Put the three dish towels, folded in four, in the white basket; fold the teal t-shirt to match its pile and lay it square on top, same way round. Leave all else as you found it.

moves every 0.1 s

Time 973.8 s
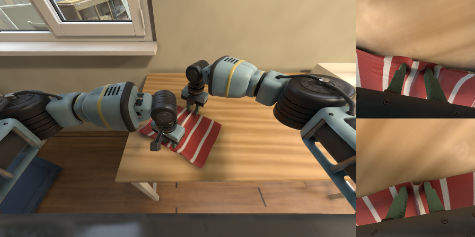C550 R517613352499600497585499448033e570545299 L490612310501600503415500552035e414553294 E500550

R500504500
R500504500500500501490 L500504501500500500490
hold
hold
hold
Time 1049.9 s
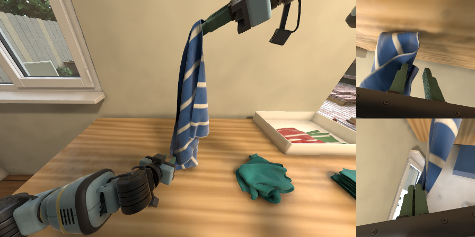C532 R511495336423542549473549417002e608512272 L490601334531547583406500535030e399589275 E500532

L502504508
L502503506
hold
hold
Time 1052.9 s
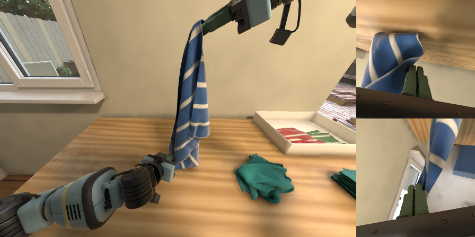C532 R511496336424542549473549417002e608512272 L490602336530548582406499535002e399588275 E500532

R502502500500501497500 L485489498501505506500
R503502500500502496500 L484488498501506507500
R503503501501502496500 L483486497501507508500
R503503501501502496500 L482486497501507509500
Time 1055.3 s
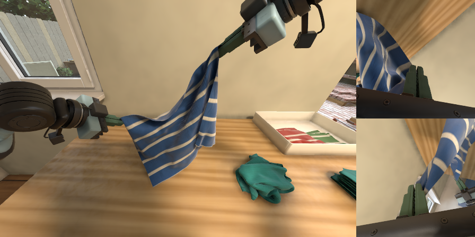C532 R526507339447559561479560423002e612513270 L447558338535562570455446571002e367547258 E500532

R510509505500501498500 L493478506501504506500
R510509505501501498500 L494477506501504505500
R510509504501501497500 L494478506501504505500
R510509504 L494477506501504505500e503488504
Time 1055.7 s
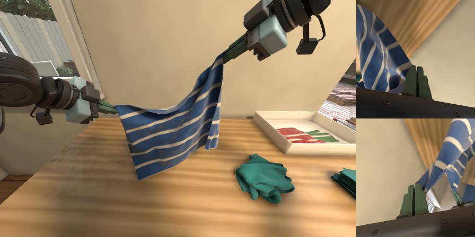C532 R531511341450561562481561424002e614515270 L444548340534564568464441573002e369542260 E500532

R510509505500501498500 L494477506501504505500e505486503
R511510505500502498500 L494478507501504505500
R511511505501502497500 L493478507501503505500
R510508505501501497500 L493476506501503505500
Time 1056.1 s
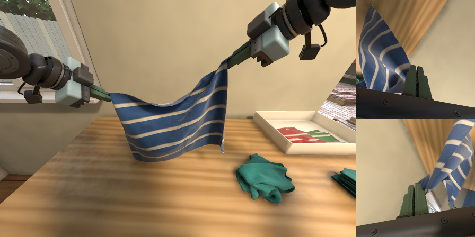C532 R535515343453562563481563424002e616517269 L441538343533566567473438574002e371537262 E500532

R510510505500501498500 L494477506501504505500
R510509505500501498500 L494478506501504505500
R510509504501501498500 L494479506501504506500
R510508504501501498500 L495480506501504505500
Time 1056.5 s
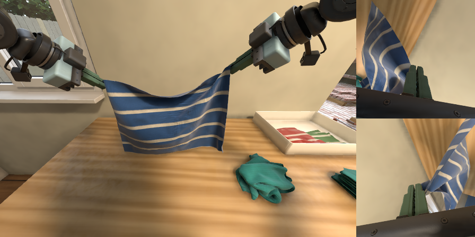C532 R540519345456563564482563425002e618519268 L439528346532568566483436575002e374532264 E500532

R508507504500501498500 L496482505501503504500
R506506503500501498500 L496485504501502503500
R503504502 L497492502
hold
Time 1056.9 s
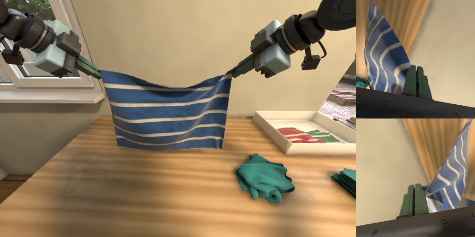C532 R542521347458564564483564425002e619521268 L437522347532569565488435575002e377529266 E500532

hold
R500499500
hold
hold
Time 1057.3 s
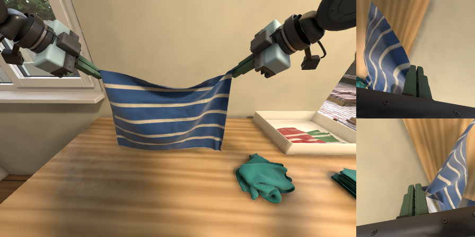C532 R542522347458564564483564425002e619521268 L437522347532569566488434575002e376529266 E500532

hold
hold
hold
hold
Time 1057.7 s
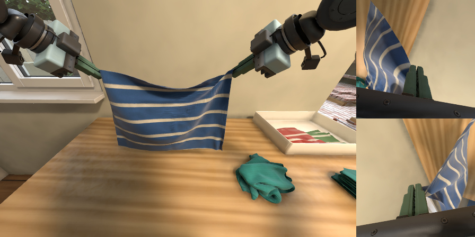C532 R542521347458564564483564425002e619521268 L437522347532569565488434575002e376529266 E500532

hold
hold
hold
hold
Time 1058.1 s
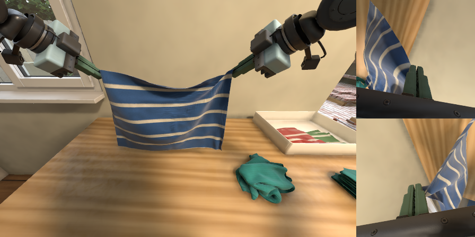C532 R542521347458564564483564425002e619521268 L437522347532569565488434575002e376529266 E500532

hold
hold
E500510
E500533
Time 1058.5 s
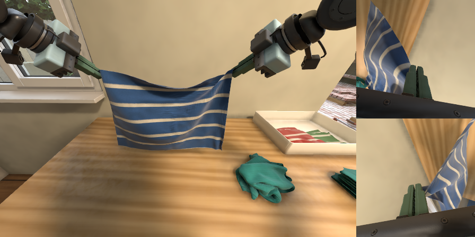C533 R542521347458564564483564425002e619520268 L437522347532569565488434575002e376529266 E500532

E500558
E500570
E500559
hold
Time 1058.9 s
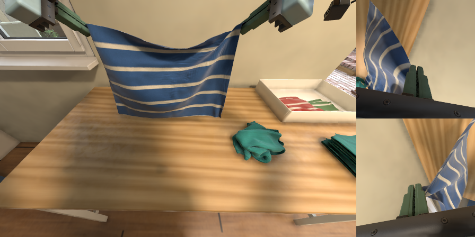C547 R542516349458564564483564425002e618515271 L437516349531569566487434575002e376524268 E500547

hold
hold
hold
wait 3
B499501500
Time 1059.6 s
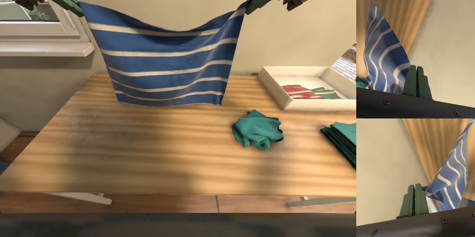C550 R542515350458564564483564425002e618514271 L437515350531569566487434575002e376522268 E500550

B497506500
B495514500
B492521500
B489527500
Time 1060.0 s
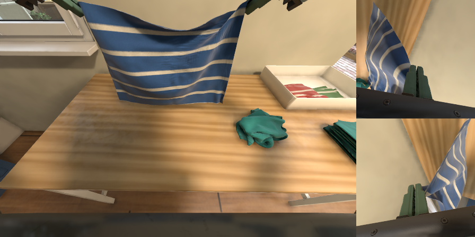C550 R542515350458564564483564425002e620514272 L436515350531569566487435575002e378522269 E500550

B488531500
B487532500
R500500500 B487532500
B487532500
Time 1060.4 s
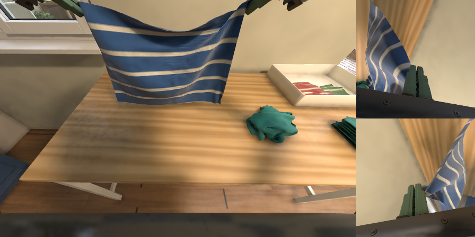C550 R542515350458564564483564425002e620514272 L437515350531569566487434574002e378522269 E500550

B489529500
B490524500
B493518500
B495511500
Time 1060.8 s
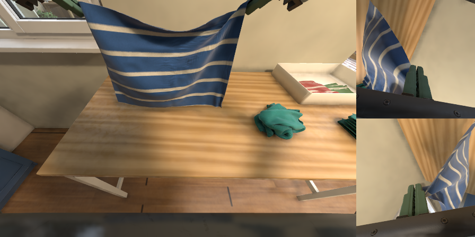C550 R542515350458564564483564425002e620514272 L437515350532568566487434574002e377522269 E500550

B498505500
hold
hold
hold
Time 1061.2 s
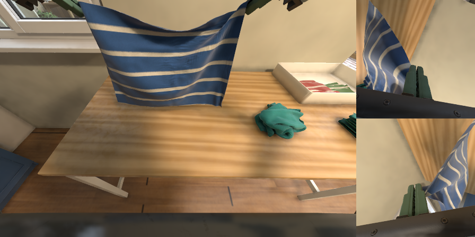C550 R542515350458564564483564425002e618514271 L437515350531569566487435575002e376522268 E500550

hold
hold
hold
hold
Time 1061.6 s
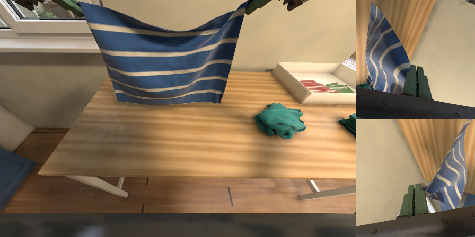C550 R542515350458564564483564425002e618514271 L437515350531569566487434574002e376522268 E500550

hold
hold
hold
hold
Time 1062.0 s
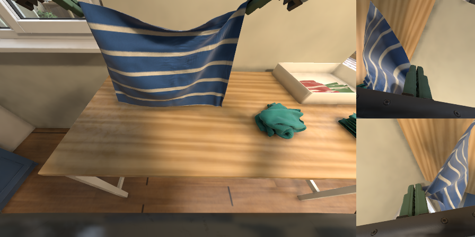C550 R542515350458564564483564425002e618514271 L437515350531569566487434574002e376522268 E500550

hold
hold
hold
hold
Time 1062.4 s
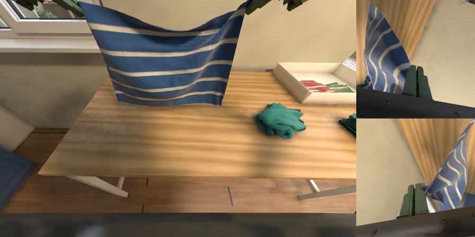C550 R542515350458564564483564425002e618514271 L437515350531569566487434574002e376522268 E500550

hold
hold
hold
hold
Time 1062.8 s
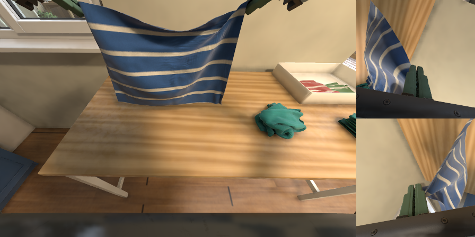C550 R542515350458564564483564425002e618514271 L437515350531569566487434575002e376522268 E500550

hold
hold
hold
hold
